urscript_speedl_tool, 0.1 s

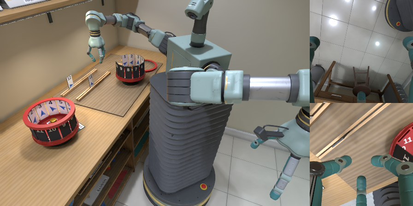R -333 547 1149, 0 100 -3, 100 0 6, 39, tips 0 -28 147, 24 14 146, -23 14 146. L 328 419 294, 0 100 0, -43 0 90, 142, tips 0 82 147, 71 -41 147, -71 -41 147. Base. Camera 759, 2 61 79, 100 -3 0

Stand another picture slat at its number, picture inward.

speedl(in_tool([-0.060, -0.085, 0.213, -0.08, 0.02, 0.79]), a=5) # right
rq_move(186) # right
set_thumb([0.000, 0.000, 0.000]) # right
set_index([0.000, 0.000, 0.000]) # right
set_middle([0.000, 0.000, 0.000]) # right
speedl(in_tool([0.000, 0.000, 0.000, 0.00, 0.00, 0.00]), a=5) # left
rq_move(0) # left
set_thumb([0.000, 0.000, 0.000]) # left
set_index([0.000, 0.000, 0.000]) # left
set_middle([0.000, 0.000, 0.000]) # left
set_base([0.000, 0.000, 0.00])
